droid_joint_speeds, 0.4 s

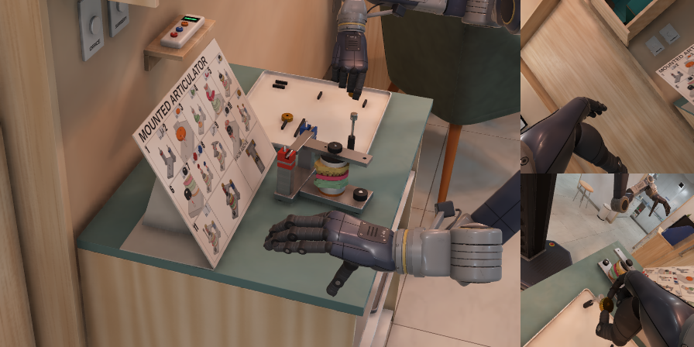R joints 83 68 -81 85 104 -94 -86, 383 -365 135, 0 0 -100, 4 100 0, 13, tips 17 27 107, 17 64 108, 7 45 63, -10 43 56, -22 41 51. L joints 10 39 49 101 45 -94 -56, 532 386 278, 65 -17 -74, -72 19 -67, 96, tips 15 12 123, 21 -106 124, 4 -106 125, -13 -107 122, -28 -104 102. Torso joints 559. Base. Camera 618 1324 1054, -2 -83 -56, -100 0 3

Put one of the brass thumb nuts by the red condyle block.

[-0.73, 0.14, 0.10, -0.19, 0.10, 0.08, 0.20, 1.00, 0.000, 0.000, 0.000, 0.000, 0.000, 0.000, 0.000, 0.000, 0.000, 0.000, 0.000, 0.000, 0.000, 0.000, 0.000, 0.00, 0.00, 0.00, 0.00, 0.00, 0.00, 0.00, 0.00, 0.000, 0.000, 0.000, 0.000, 0.000, 0.000, 0.000, 0.000, 0.000, 0.000, 0.000, 0.000, 0.000, 0.000, 0.000, -0.001, 0.000, 0.000, 0.000]
